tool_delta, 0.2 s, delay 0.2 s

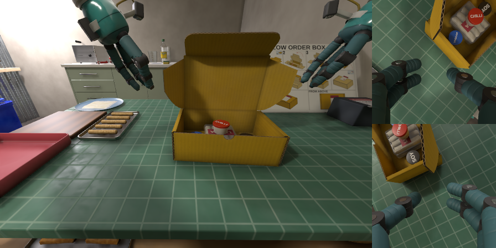R 299 49 339, -43 90 10, 43 11 90, 34, tips 0 -26 145, 12 25 147, -12 25 147. L -97 53 329, 38 91 17, 62 -11 -77, 34, tips 0 26 146, 12 -25 147, -12 -25 146. Base. Head 0 26. Camera 219, 0 43 90, 100 0 0

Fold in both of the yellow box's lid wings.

R511494509498504502501t500500500i500500500m500500500 L522501513499504503501t500500500i500500500m500500500 E501500
